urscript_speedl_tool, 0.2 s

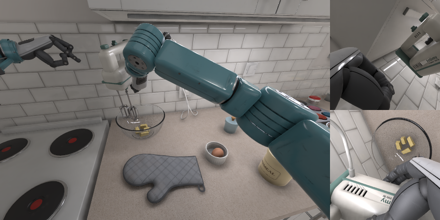R -124 120 464, -55 -5 83, 11 99 13, 67, tips 15 8 124, 21 91 125, 4 91 125. L -327 89 485, 59 63 51, -55 77 -32, 0, tips 27 -49 84, 16 -54 126, 6 -44 81. Base. Head 0 31. Camera 465, 0 52 85, 100 0 0

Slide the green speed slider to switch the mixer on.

speedl(in_tool([0.000, 0.000, 0.000, 0.00, 0.00, 0.00]), a=5) # right
rq_move(116) # right
set_thumb([0.000, 0.000, 0.000]) # right
set_index([0.000, 0.000, 0.000]) # right
set_middle([0.000, 0.000, 0.000]) # right
speedl(in_tool([0.000, 0.000, 0.000, 0.00, 0.00, 0.00]), a=5) # left
rq_move(255) # left
set_thumb([0.000, 0.000, 0.000]) # left
set_index([0.002, 0.016, -0.004]) # left
set_middle([0.003, 0.000, -0.021]) # left
set_base([0.000, 0.000, 0.00])
set_head([0.00, 0.00])
